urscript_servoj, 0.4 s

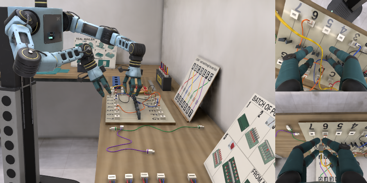R joints 43 48 -68 128 34 -79 -34, 437 -106 134, 46 15 -87, -30 95 0, 3, tips 19 -10 131, 19 10 131, -19 13 132, -19 -13 132. L joints 73 10 -85 60 82 -83 1, 529 26 112, -10 -9 -99, -67 74 0, 40, tips 19 28 131, 19 -28 131, -19 -28 131, -19 28 131. Torso joints 760. Base. Camera 917 -1540 509, -21 95 -24, 97 23 3
servoj([0.7575, 0.8322, -1.1867, 2.2309, 0.5885, -1.3819, -0.6013]) # right
rq_move(248) # right
set_thumb([0.019, -0.010, 0.131]) # right
set_index([0.019, 0.010, 0.131]) # right
set_middle([-0.019, 0.013, 0.132]) # right
set_ring([-0.019, -0.013, 0.132]) # right
servoj([1.2767, 0.1825, -1.4785, 1.0475, 1.4320, -1.4530, 0.0197]) # left
rq_move(164) # left
set_thumb([0.019, 0.028, 0.131]) # left
set_index([0.019, -0.028, 0.131]) # left
set_middle([-0.019, -0.028, 0.131]) # left
set_ring([-0.019, 0.028, 0.131]) # left
set_torso([0.760])
set_base([0.000, 0.000, 0.0000])

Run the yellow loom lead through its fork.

set_middle([-0.019, -0.024, 0.107]) # right
set_ring([-0.019, 0.024, 0.107]) # right
servoj([1.2860, 0.1838, -1.4891, 1.0337, 1.4795, -1.4483, 0.0107]) # left
rq_move(190) # left
set_thumb([0.019, 0.022, 0.131]) # left
set_index([0.019, -0.023, 0.131]) # left
set_middle([-0.019, -0.022, 0.131]) # left
set_ring([-0.019, 0.023, 0.131]) # left
set_base([0.000, 0.000, -0.0001])
